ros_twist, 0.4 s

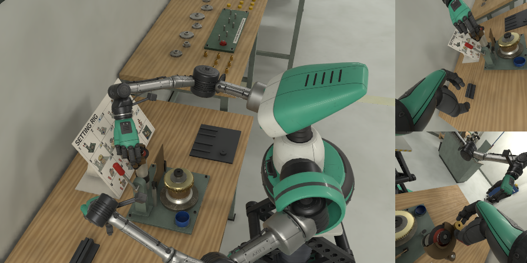R 553 -64 311, 1 0 -100, -26 97 0, 20, tips 15 30 125, 24 66 126, 6 65 126, -10 40 66, -21 39 59. L 601 203 312, 0 0 -100, -43 90 0, 40, tips 15 -20 125, 24 -74 126, 7 -75 125, -10 -40 66, -21 -39 60. Base. Camera 351 922 1321, 0 -74 -67, -100 0 1

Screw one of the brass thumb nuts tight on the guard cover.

right_twist: {linear: {x: 0.001, y: -0.001, z: 0.002}, angular: {x: 0.00, y: 0.02, z: -0.35}}
right_gripper: {position: 0.004}
right_thumb: {thumb_x: 0.003, thumb_y: 0.028, thumb_z: -0.012}
right_index: {index_x: -0.003, index_y: -0.007, index_z: -0.005}
right_middle: {middle_x: 0.000, middle_y: -0.008, middle_z: -0.007}
right_ring: {ring_x: 0.000, ring_y: 0.000, ring_z: -0.005}
right_little: {little_x: 0.002, little_y: 0.000, little_z: -0.008}
left_twist: {linear: {x: 0.000, y: 0.000, z: 0.000}, angular: {x: 0.00, y: 0.00, z: 0.00}}
left_gripper: {position: 0.040}
left_thumb: {thumb_x: 0.000, thumb_y: 0.000, thumb_z: 0.000}
left_index: {index_x: 0.000, index_y: 0.000, index_z: 0.000}
left_middle: {middle_x: 0.000, middle_y: 0.000, middle_z: 0.000}
left_ring: {ring_x: 0.000, ring_y: 0.000, ring_z: 0.000}
left_little: {little_x: 0.000, little_y: 0.000, little_z: 0.000}
cmd_vel: {linear: {x: 0.000, y: 0.000}, angular: {z: 0.000}}
